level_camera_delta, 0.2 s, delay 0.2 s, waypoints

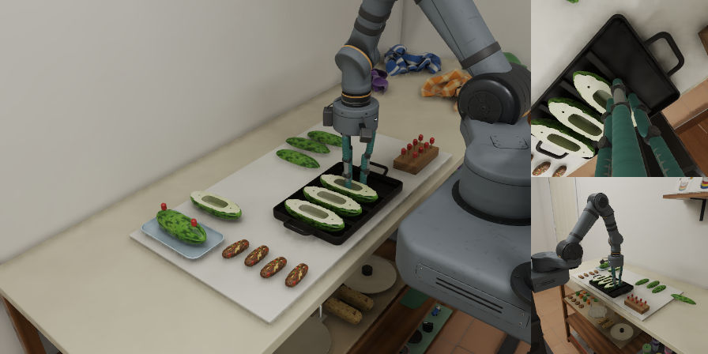R 173 620 1021, 0 100 0, 66 -1 75, 30. Base. Camera 671, -3 51 86, 100 6 0

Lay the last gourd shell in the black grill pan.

R500489500500499500499 B500500501
